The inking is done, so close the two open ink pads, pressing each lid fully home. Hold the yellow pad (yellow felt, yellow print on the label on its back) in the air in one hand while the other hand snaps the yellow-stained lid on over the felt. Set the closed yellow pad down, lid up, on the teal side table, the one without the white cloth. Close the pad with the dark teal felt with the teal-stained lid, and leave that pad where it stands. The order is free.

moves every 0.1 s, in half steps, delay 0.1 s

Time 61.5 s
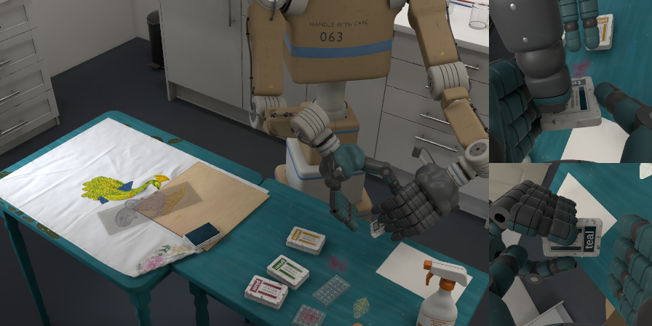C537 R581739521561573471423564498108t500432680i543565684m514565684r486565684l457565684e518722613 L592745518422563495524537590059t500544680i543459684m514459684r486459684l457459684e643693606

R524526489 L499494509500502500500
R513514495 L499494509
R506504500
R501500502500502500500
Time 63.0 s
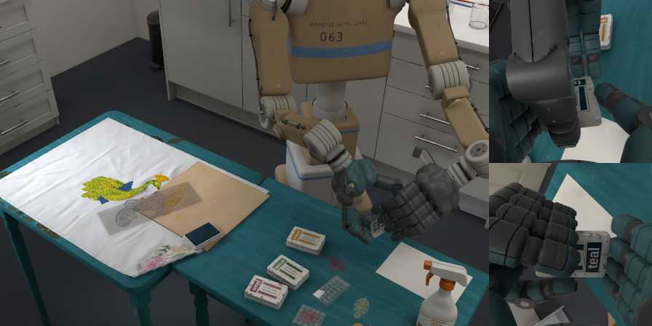C537 R587747518561573470423564499090t500441680i543557684m514557684r486557684l457557684e523722613 L592745518422563495524537590059t500544680i543459684m514459683r486459684l457459683e643692605

Rl500493500
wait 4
R499496503
hold
hold
Lt500494499i500503500m500503500r500503500l500503500
Lt500499500i500499500m500499500r500499500l500499500
Lt500501500
Lt500502500i500498500m500498500r500498500l500498500
Lt500502500i500498500m500498500r500498500l500498500
Lt500503500i500497500m500497500r500497500l500497500
Lt500508500i500494500m500494500r500492500l500494500
Li500494500m500494500l500494500
Lt500506500r500495500
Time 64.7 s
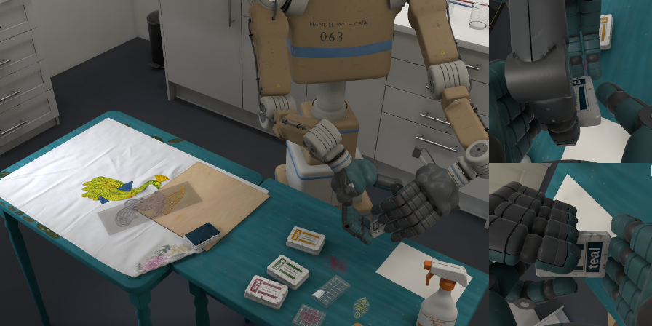C537 R587747518561573470423564499090t500441680i543557684m514557684r486557684l457557684e523722613 L592745518422563495524537590067t500548680i543454684m514454684r486454684l457454684e643692605

Lt500503500r500498500
hold
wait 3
L506490511
R499496503 L512484510
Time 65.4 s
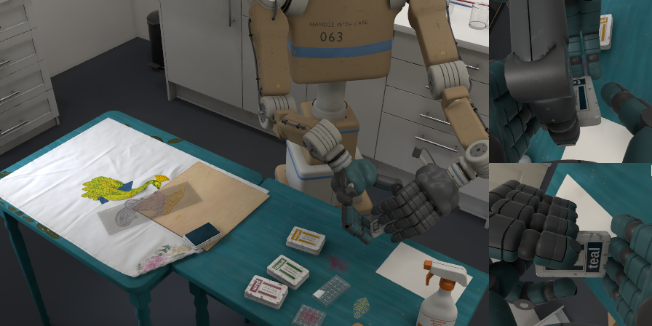C537 R587747518561573470423564499090t500441680i543557684m514557684r486557684l457557684e523722613 L592745518422563495524537590076t500552680i543450684m514450684r486450684l457450684e643692605

R492500503 L525474510
R482508504 L536466511
R465518504499500503500 L548456510
R448522508497498503500 L557448511
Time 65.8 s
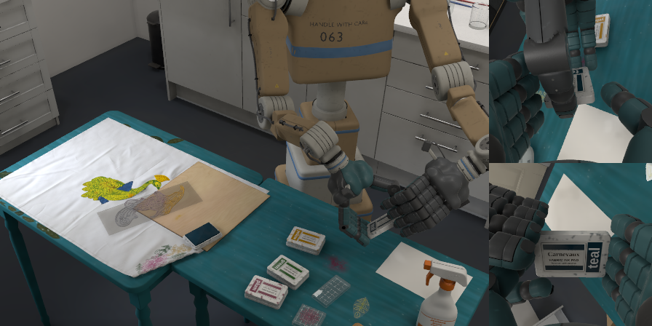C537 R584748518561574470423563499090t500441680i543557684m514557684r486557684l457557684e522723614 L598739519422563495524537590076t500552680i543450684m514450684r486450684l457450684e647693606

R425516516490496508500 L563444509
R408506522481492513500 L561446510
R399498528477490519500 L550452510
R398494530477490523500 L539462509
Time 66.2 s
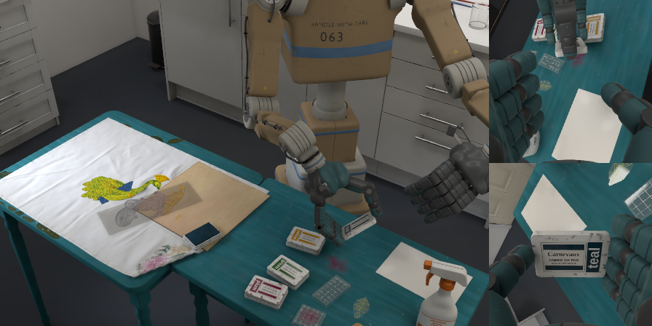C537 R567752521556575465418556490090t500441680i543557684m514557684r486557684l457557684e511727619 L612729520422563495524537590076t500552680i543450684m514450684r486450684l457450684e655691607

R398492530480488526500 L526472508
R398492530482488528500 L515482505
R400494530483490530500 L506490504
R398496530486490531500
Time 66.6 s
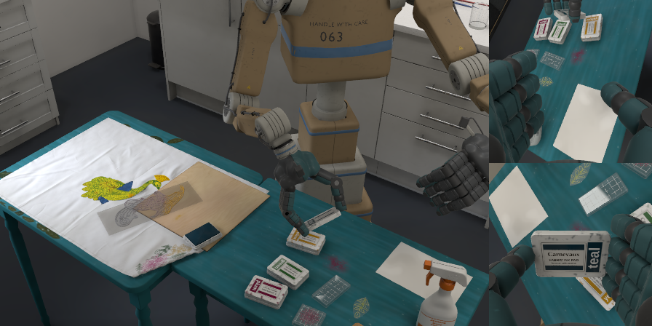C537 R544750527544579457410537475090t500441680i543557684m514557684r486557684l457557684e496729628 L617724520422563495524537590076t500552680i543450684m514450684r486450684l457450684e659688606

R400498530490490531500
R398500530493490532500
R400502530497490533500
R401502527501490533500
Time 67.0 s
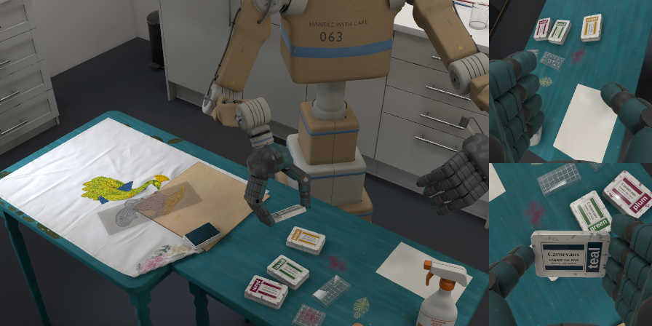C537 R522751534528584454407512465090t500441680i543557684m514557684r486557684l457557684e480727636 L617724520422563495524537590076t500552680i543450684m514450684r486450684l457450684e659688606

R401504527506488534500
R401508527510488533500 L502498506
R402510529513488531500
R401510527515488531500
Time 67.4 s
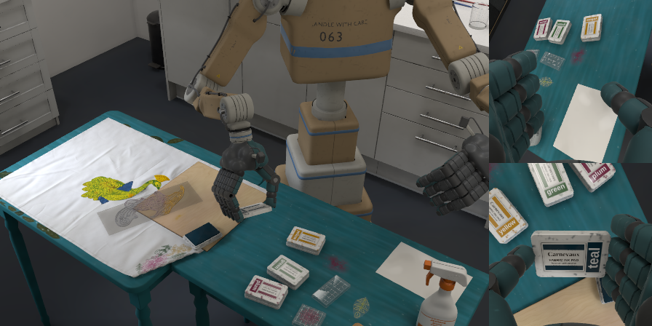C537 R499753539511591460410492457090t500441680i543557684m514557684r486557684l457557684e467721639 L617724520422563495524537590076t500552680i543450684m514450684r486450684l457450684e659688606

R403510526518486527500
R408510527519486523500
R421508522516488520500
R437508519514490514500
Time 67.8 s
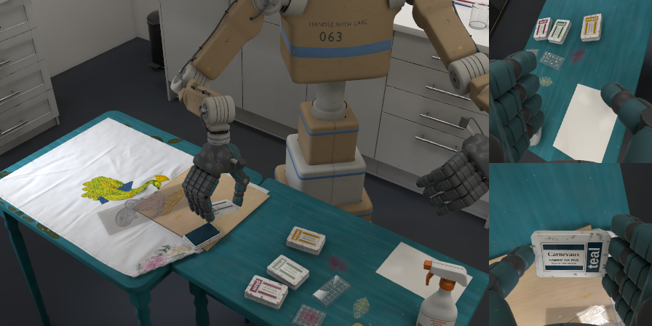C537 R478756545497596473418482446090t500441680i543557684m514557684r486557684l457557684e457713640 L617724520422563495524537590076t500552680i543450684m514450684r486450684l457450684e659688606

R456504514510494511500
R474500509506496506500
hold
R499496503501500502500
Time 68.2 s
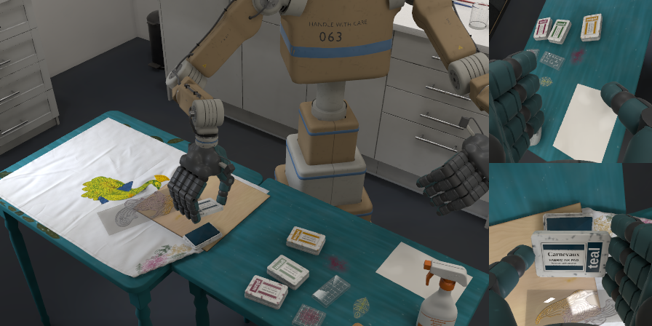C537 R469758547492598479422481440090t500441680i543557684m514557684r486557684l457557684e454710640 L617724520422563495524537590076t500552680i543450684m514450684r486450684l457450684e659688606

hold
hold
hold
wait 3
R502502499502500499500
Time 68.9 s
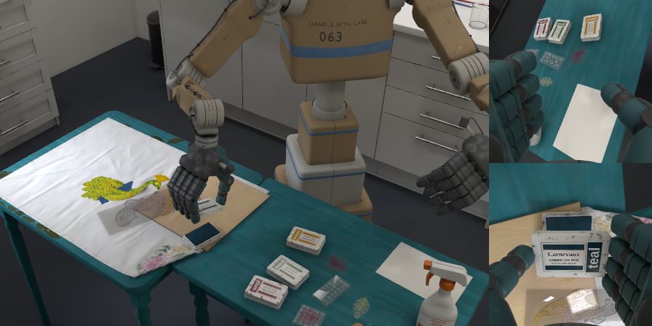C537 R469758547492598480422481440090t500441680i543557684m514557684r486557684l457557684e454710640 L617724520422563495524537590076t500552680i543450684m514450684r486450684l457450684e659688606

R501512496506500498500
R497528491513502495500
R495542485519502493500
R496552482522500490500
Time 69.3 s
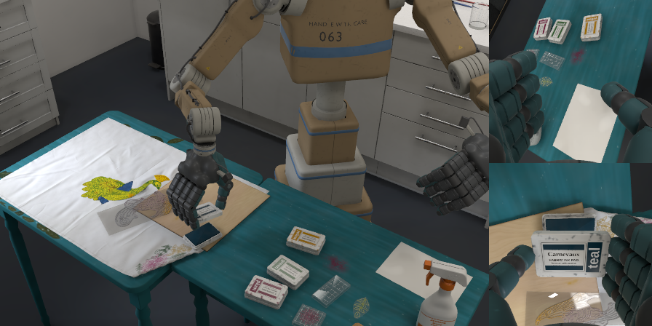C537 R468763546495599487421488440090t500441680i543557684m514557684r486557684l457557684e457711636 L617724520422563495524537590076t500552680i543450684m514450684r486450684l457450684e659688606

R496552482520500491500
R497546491513502495500
R500536500506502500500
R501524504
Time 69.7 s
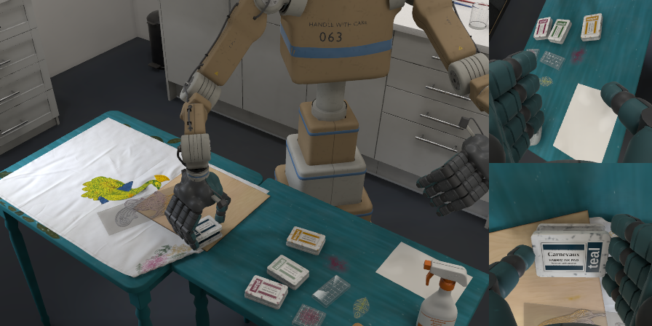C537 R467775542501600501420501439090t500441680i543557684m514557684r486557684l457557684e466712626 L617724520422563495524537590076t500552680i543450684m514450684r486450684l457450684e659688606

R501516504
R501512502
R501510502
R501504502
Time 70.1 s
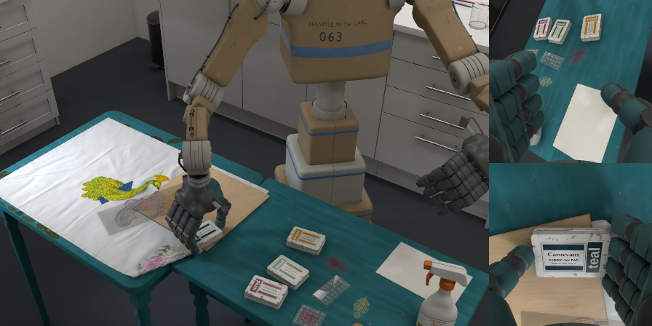C537 R468779543500600501420501439090t500441680i543557684m514557684r486557684l457557684e468714625 L617724520422563495524537590076t500552680i543450684m514450684r486450684l457450684e659688606

hold
hold
R501508504t500520499i500491500m500490500r500490500l500491500
R503512508t500525498i500489500m500488500r500488500l500489500
R502516510
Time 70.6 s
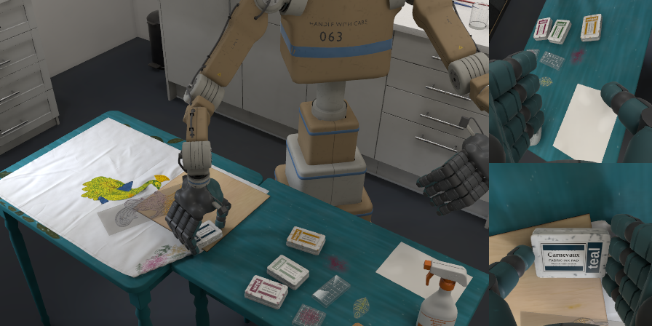C537 R468779542500600501420500439090t500441680i543557684m514557684r486557684l457557684e468714625 L617724520422563495524537590076t500552680i543450684m514450684r486450684l457450684e659688606

R502518510
R502522512t500525498
R503526514
hold
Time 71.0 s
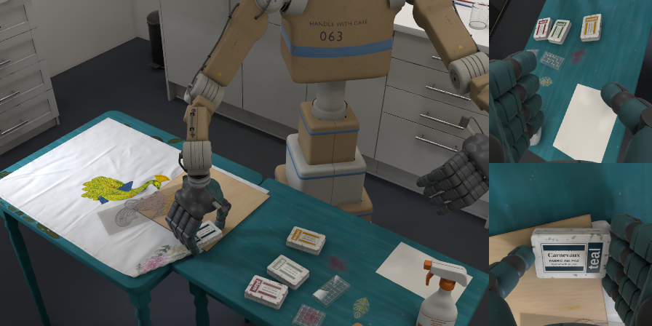C537 R468780543500600500421500439090t500442679i543557684m514557684r486557684l457557684e468714626 L617724520422563495524537590076t500552680i543450684m514450684r486450684l457450684e659688606

L499496503
hold
hold
R502520512
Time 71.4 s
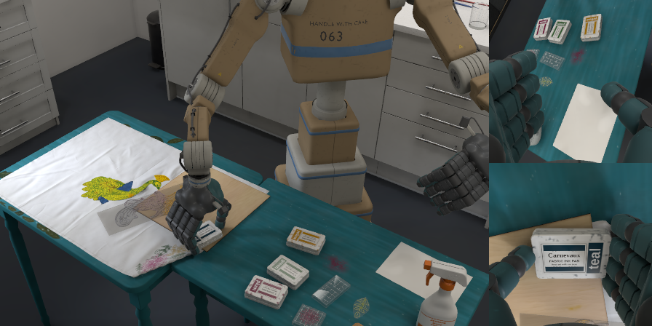C537 R468780543499600499421499439089t500442679i543557684m514557684r486557684l457557684e468714626 L617724520422563495524537590076t500552680i543450684m514450684r486450684l457450684e659687606

R502514510
R501504508
R502496506
R501490504
R501486502
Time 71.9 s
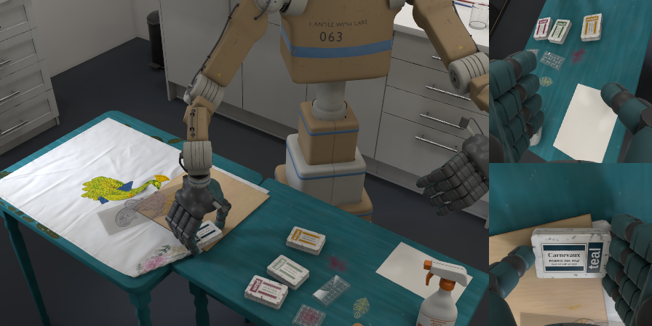C537 R468779543499600500420500439090t500442679i543557684m514557684r486557684l457557684e468714626 L617724520422563495524537590076t500552680i543450684m514450684r486450684l457450684e659688606

R503486501
hold
hold
hold
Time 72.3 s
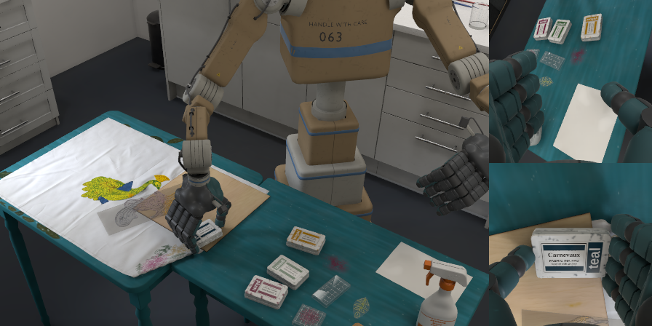C537 R468778543500600501420500440090t500442679i543557684m514557684r486557684l457557684e467714626 L617724520422563495524537590076t500552680i543450684m514450684r486450684l457450684e659688606

R501500502
R501504502
R501504504
R501504504
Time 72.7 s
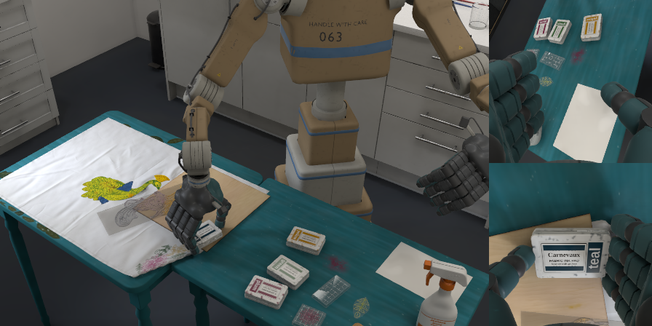C537 R468779542500600501420500439090t500442679i543557684m514557684r486557684l457557684e468714626 L617724520422563495524537590076t500552680i543450684m514450684r486450684l457450684e659688606

hold
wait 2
Rt500519499i500491500m500491500r500491500l500491500
Rt500506500i500497500m500497500r500497500l500497500
Rt500499500i500501500m500501500r500501500l500501500
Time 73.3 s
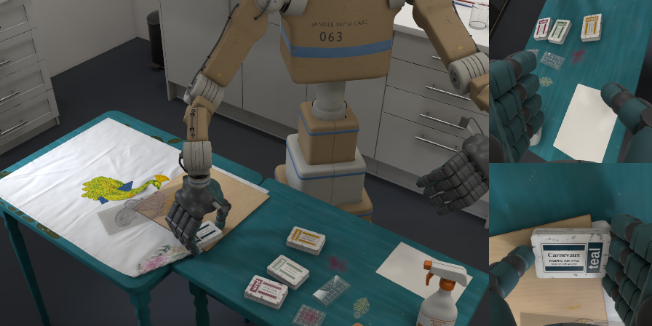C537 R468779542500600500420500439091t500441679i543558684m514558684r486558684l457558684e468714626 L617724520422563495524537590076t500552680i543450684m514450684r486450684l457450684e659688606

Rt500499500i500502500m500502500r500502500l500502500
Rt500499500i500502500m500502500r500502500l500502500
Rt500498500i500502500m500503500r500503500l500502500
Rt500493500i500505500m500506500r500506500l500505500
Rt500489501i500507500m500508500r500509500l500507500
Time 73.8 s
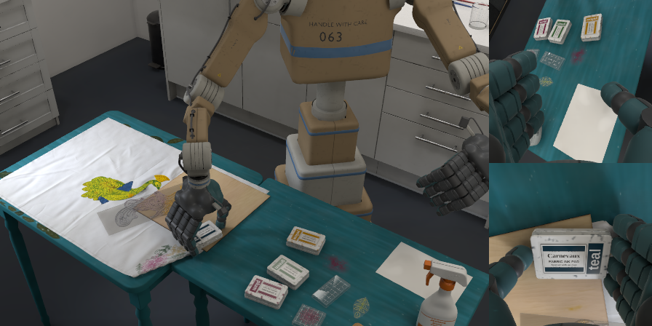C537 R467780543500600501420500439096t500439679i543560684m514560684r486560684l457560684e468714626 L617724520422563495524537590076t500552680i543450684m514450684r486450684l457450684e659688606

Rt500491501i500505500m500506500r500506500l500505500
Rt500495501m500502500r500502500
R501494502t500497500i500501500m500501500r500502500l500501500
R501486502t500493500i500507500m500507500r500507500l500507500
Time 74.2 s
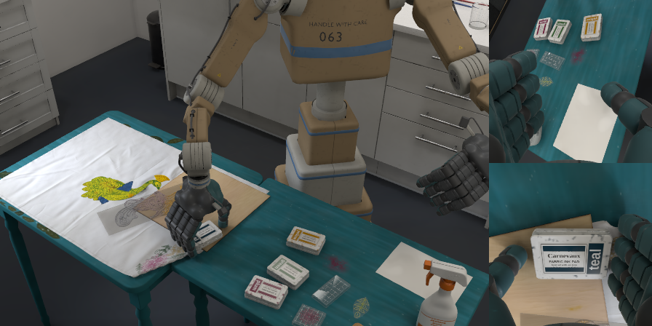C537 R468780543500600501420500439110t500430680i543566684m514566684r486566684l457566684e468714626 L617724520422563495524537590076t500552680i543450684m514450684r486450684l457450684e659688606

R501476504t500493500i500508500m500508500r500508500l500508500
R502458506496500501500
R503444509492500503500
R504434518483500506500
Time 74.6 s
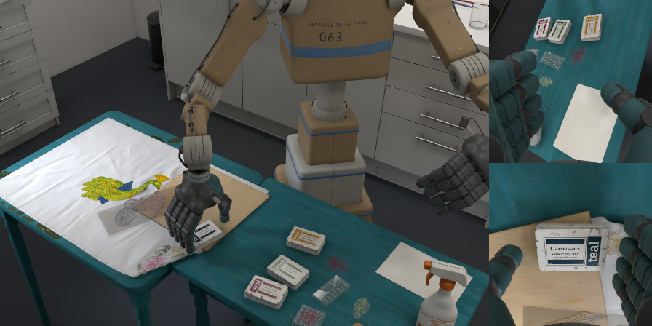C537 R468774543499600499420499440123t500425681i543573684m514573684r486573684l457573684e466713627 L617724520422563495524537590076t500552680i543450684m514450684r486450684l457450684e659688606

R508436529474500509500
R510440535468500512500
R512444534467500510500
R511448530467500510500
